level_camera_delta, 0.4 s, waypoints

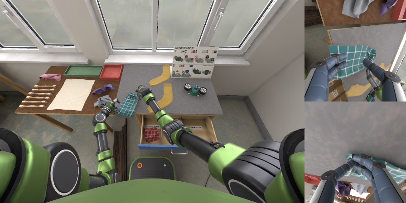R -132 813 576, -37 91 18, 6 21 -98, 0, tips 0 -8 145, 12 4 146, -12 3 147. L -276 765 448, 18 80 57, 15 -59 79, 36, tips 0 27 145, 12 -26 146, -12 -26 146. Base. Head 0 57. Camera 1601, 0 84 54, 100 0 0

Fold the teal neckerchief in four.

R500500500501500500500t500511495i500491496m500490495 L484531450516502498501i500500500m500500500 B500499500
